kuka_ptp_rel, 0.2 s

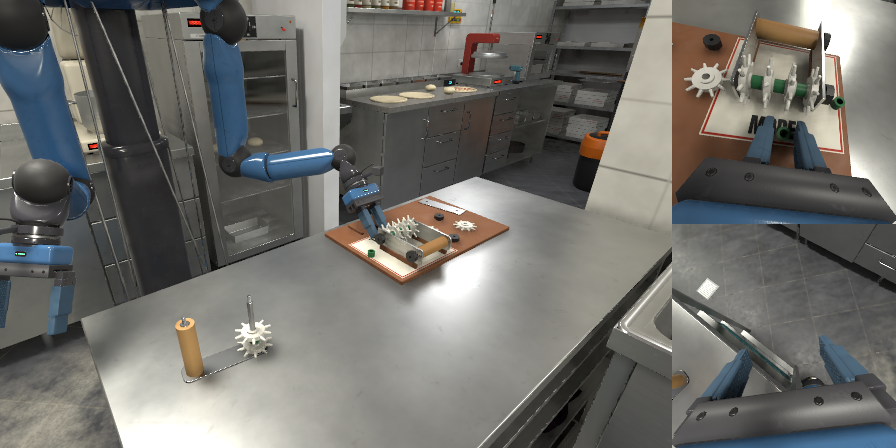R joints 13 -14 133 -18 -92 -149, 397 -361 97, 35 -40 -85, -75 -66 0, 94. L joints 36 -8 109 30 -68 135, 485 377 32, 70 -8 -71, -11 -99 0, 30. Torso joints 723. Base. Camera 1068 -338 509, -65 62 -45, 69 72 1

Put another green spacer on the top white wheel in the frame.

L: PTP_REL {A1 -0.22, A2 -0.21, A3 0.18, A4 -0.38, A5 0.37, A6 0.62}
L: GRIP(11.9)
